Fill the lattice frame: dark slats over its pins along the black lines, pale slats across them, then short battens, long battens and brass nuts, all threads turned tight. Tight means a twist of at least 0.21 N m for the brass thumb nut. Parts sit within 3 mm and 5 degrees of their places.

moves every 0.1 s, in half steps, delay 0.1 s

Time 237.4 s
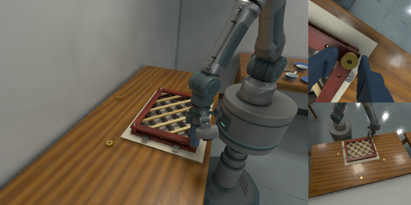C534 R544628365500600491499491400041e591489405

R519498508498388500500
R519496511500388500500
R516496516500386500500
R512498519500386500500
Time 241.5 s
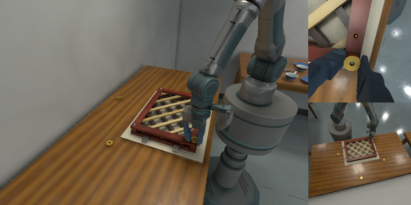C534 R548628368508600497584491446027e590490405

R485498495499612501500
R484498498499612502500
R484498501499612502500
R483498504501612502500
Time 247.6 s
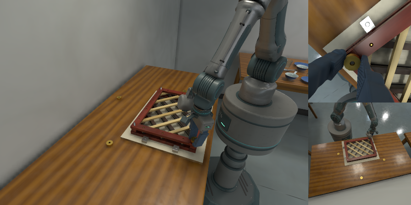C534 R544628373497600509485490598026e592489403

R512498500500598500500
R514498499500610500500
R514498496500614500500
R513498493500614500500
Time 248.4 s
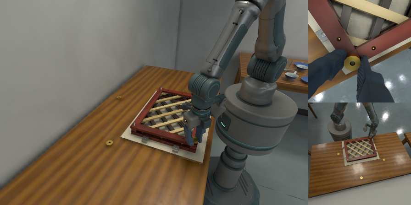C534 R548628370508600503597491521026e590490404

R499498487500614500500
R497498488500612500500
R494498489500612500500
R490498491500614500500
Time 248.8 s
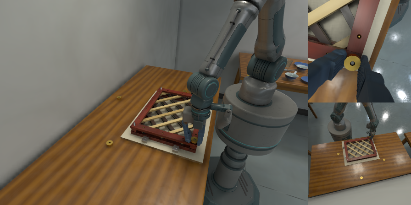C534 R548628368508600496584491447026e590490405

R489498493500614500500
R487498495500612500500
R485498497499612502500
R485498499501614503500
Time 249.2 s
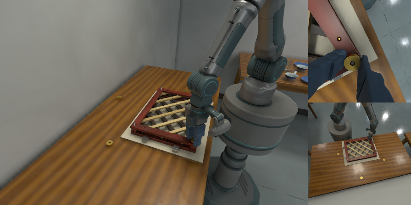C534 R545628366504600491522491403026e590489406

R485498502501614502500
R486498505500612502500
R487498508500612502500
R487498511501612502500
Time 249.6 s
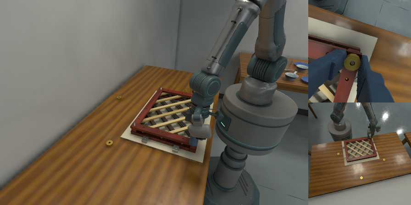C534 R543628367497600491455491411026e591489406

R489498513501614502500
R492498515500614500500
R495498516500614500500
R499498517502612501500
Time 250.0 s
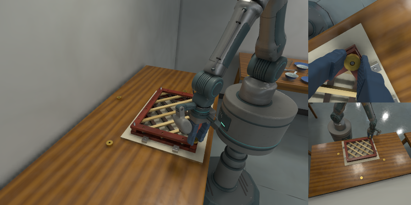C534 R541628369492600496405491469026e592488405

R500498516502608500500
R501498514502590502500
R502498512500568502500
R500498508501538502500
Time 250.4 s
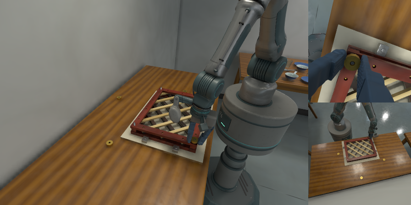C534 R541628371491600502407491537026e592489405

hold
hold
hold
R496498506501498502515
R494498505501496502500
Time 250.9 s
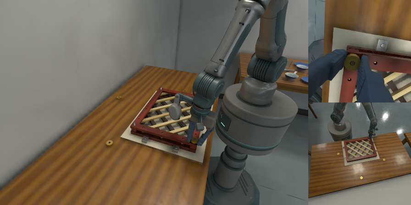C534 R542628372492600503412491547026e592489404

R491498504501478502500
R494498496500454500500
R496498491500422500500
R497498484498400501500
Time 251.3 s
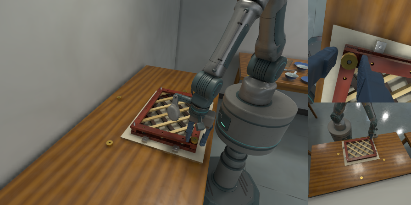C534 R540628372491600502406491534041e592489405

R501498484498388500500
R504498482498386500500
R508498483500386500500
R511498485498388499500
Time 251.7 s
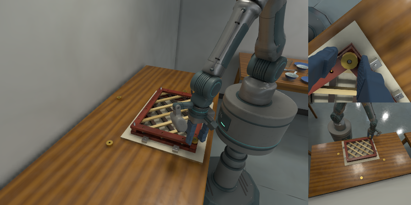C534 R540628368492600496408491463041e592489405

R517498490498388499500
R518498493497386500500
R520498494498386501500
R520498496498386501500
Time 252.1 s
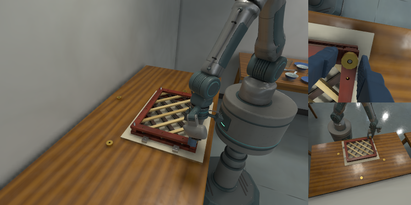C534 R542628366497600491461491409041e591489405

R520498500500386498500
R520498506500386498500
R518498510498386500500
R517500512498386499500
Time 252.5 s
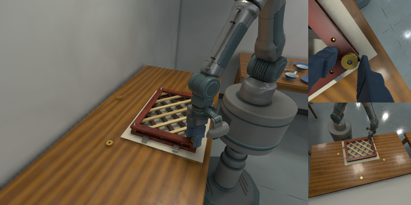C534 R546628365505600493546491412041e591489405

R514500515498386499500
R512500516499386499500
R509500518499386498500
R507500519499390498500
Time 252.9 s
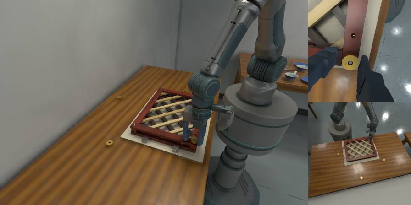C534 R549628368509600498595491470041e591490404

R501500514500408500500
R498500510500432500500
R497500506500462500500
hold
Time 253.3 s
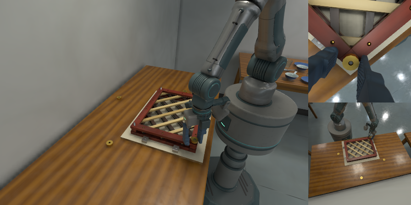C534 R549628371508600503596491527041e591490404

hold
hold
R502498501501500498476
R500498500501504498500
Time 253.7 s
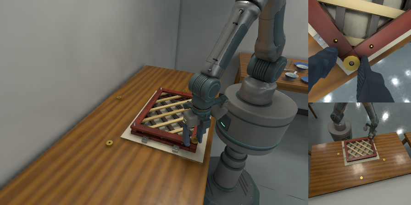C534 R548628371508600504595491530041e591490404

R499498497500522500500
R501500496500546500500
R500498492500574500500
R500498490500596500500
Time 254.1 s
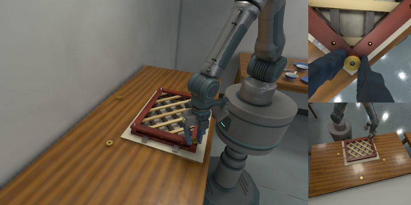C534 R548628370509600502599491510026e590490404

R497498488500610500500
R495498489500612500500
R491498491501612502500
R489498492501610502500
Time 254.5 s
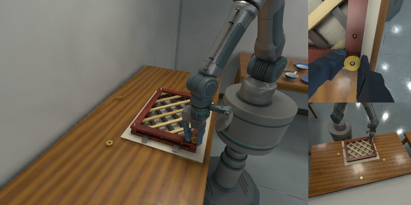C534 R547628367508600495574491433026e590490405

R488498495501610502500
R485498496499610502500
R485498499499612502500
R485500502501612502500
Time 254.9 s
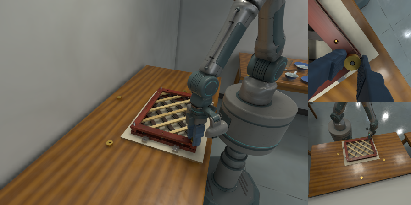C534 R545628366502600491507491401026e590489406

R485500505502610502500
R487500507500610502500
R486500510501610502500
R488500513501612502500
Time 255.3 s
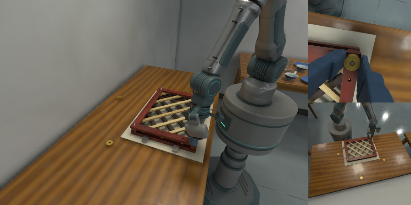C534 R542628367495600492437491423026e592489406

R491500515500612500500
R493500518500612500500
R496500519500610500500
R499500516502608501500
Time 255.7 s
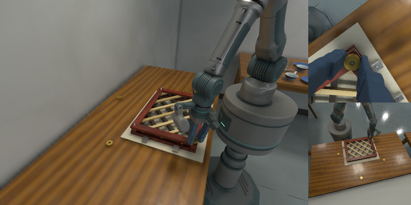C534 R541628369491600498401491488026e592488405

R500500516502590502500
R502500512502568502500
R501500506500540502500
R501500502501518502500
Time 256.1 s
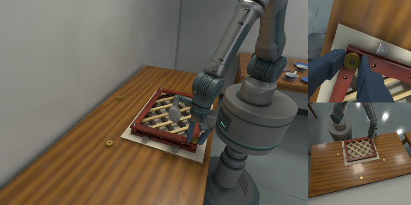C534 R541628371492600503407492535028e592489405

hold
hold
R497500503499502503510
R495500504499502503509
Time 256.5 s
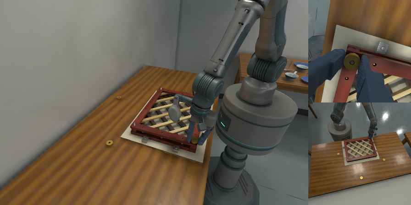C534 R541628372492600503407491537029e592489405

R495500504
hold
hold
hold
hold
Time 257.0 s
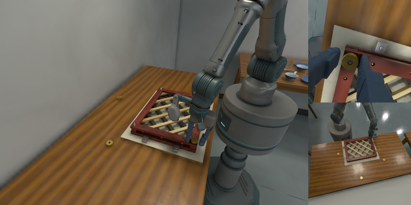C534 R540628372491600502408491538037e592489405

hold
R501492502
R501484502
R501470502500498500500
R501462502500496500500
R493468503500486500500
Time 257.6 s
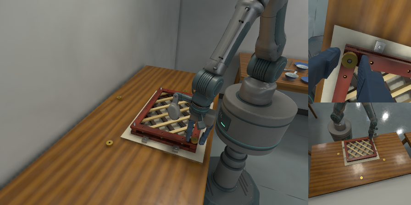C534 R540624372491600502408491537037e595487407

R482480502500474500500
R467492503500458500500
R455496504500442500500
R448498506500432500500
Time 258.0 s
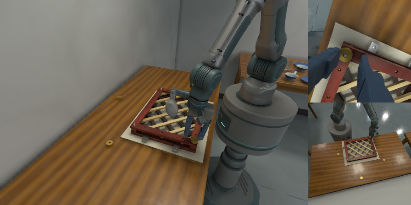C534 R537621372491600501403491521037e594487408

R446498506500430500500
R448498506500428500500
R446496505498428502500
R446496505498428501500
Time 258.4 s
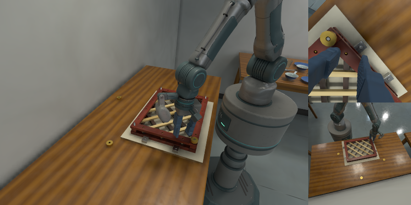C534 R524621373492600497406491468037e586490409

R445496506499428502500
R446498505500428500500
R448498505500428500500
R448498507499428501500
